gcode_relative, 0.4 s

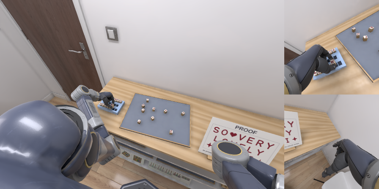R 334 -444 257, 0 0 -100, 68 -73 0, 72, tips 15 -12 123, 15 106 124, 6 44 75, -10 40 66, -22 39 60. L 401 473 76, 4 -25 -97, -98 -19 0, 5, tips 15 -33 125, 15 -62 126, 7 -44 65, -10 -42 57, -22 -41 52. Base. Head 32 47. Camera 101 43 700, 58 36 -73, 53 -85 0

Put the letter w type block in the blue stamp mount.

T1 G91 G1 X0.0 Y0.0 Z0.0 A0.0 B0.0 C0.0 S71.7
T2 G91 G1 X0.7 Y-1.0 Z-3.5 A0.0 B0.0 C0.0 S0.0
